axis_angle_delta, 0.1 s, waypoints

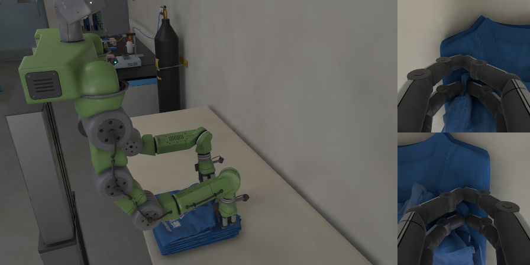R 481 -95 76, 7 24 -97, 0 -97 -24, 0, tips 18 -5 147, 18 4 147, -18 8 145, -18 -7 145. L 500 126 76, 6 -18 -98, 0 -98 18, 0, tips 18 4 147, 18 -5 148, -18 -7 145, -18 10 145. Base. Camera 50 -985 982, 30 84 -46, 94 -34 0

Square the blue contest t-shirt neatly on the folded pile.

right position: 1.3 -0.5 0.4; rotation: -0.77 -0.63 0.06 0.1; thumb: 0.0 3.1 -2.1; index: 0.0 -4.3 -3.6; middle: 0.0 -3.7 -2.6; ring: 0.0 3.8 -2.8
left position: 0.8 0.4 0.4; rotation: 0.00 -0.98 -0.21 0.1; thumb: 0.0 -3.1 -2.1; index: 0.0 4.4 -3.5; middle: 0.0 3.6 -2.7; ring: 0.0 -3.8 -2.7
base: -0.1 0.0 0.0
